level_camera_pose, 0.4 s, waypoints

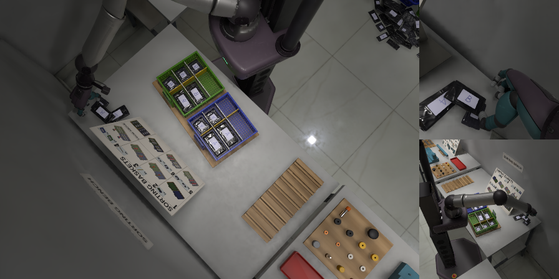R -499 1137 332, 0 100 0, -63 0 -77, 41, tips 15 8 117, 15 85 118, 6 44 74, -10 40 66, -21 39 60. Base. Camera 1972, 0 99 16, 100 0 0
R375784333500600500437500423041t500500500i500500500m500500500r500500500l500500500 B500500500

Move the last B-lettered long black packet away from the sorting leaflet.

R383791327500600500436500423041m499500500
